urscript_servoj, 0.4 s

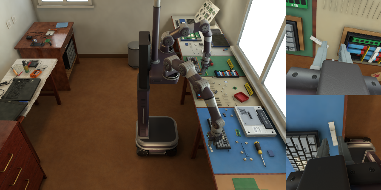R joints 57 75 21 42 0 42 23, 346 -620 51, 0 0 -100, -98 -18 0, 24. L joints 1 58 8 105 -1 10 0, 431 194 97, -1 0 -100, -1 -100 0, 30. Torso joints 800. Base. Camera -165 -1649 1435, 1 75 -66, 100 0 0
servoj([0.9879, 1.3106, 0.3605, 0.7371, 0.0058, 0.7307, 0.3984]) # right
rq_move(190) # right
servoj([0.0136, 1.0103, 0.1321, 1.8372, -0.0185, 0.1677, -0.0028]) # left
rq_move(174) # left
set_torso([0.800])
set_base([0.000, 0.000, 0.0000])

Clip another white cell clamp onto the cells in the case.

servoj([0.9908, 1.4160, 0.3272, 0.6682, 0.0049, 0.7254, 0.3965]) # right
servoj([0.0142, 1.0104, 0.1323, 1.8373, -0.0177, 0.1673, -0.0042]) # left
set_base([0.000, 0.000, -0.0001])
